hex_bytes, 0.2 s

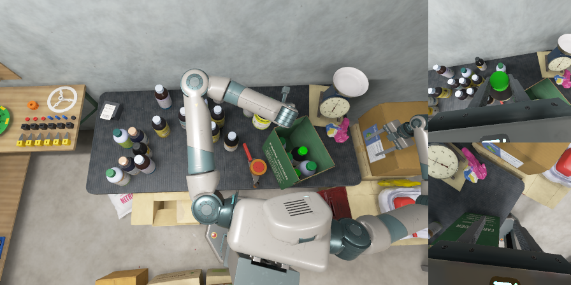R 798 1123 362, -16 98 -6, 35 0 -94, 80. L 240 945 515, -1 78 62, 100 1 1, 49. Base. Camera 2279, -2 95 32, 100 2 0

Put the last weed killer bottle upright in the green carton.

8008008008008008006047D1A777D377D7E489CB12800800800
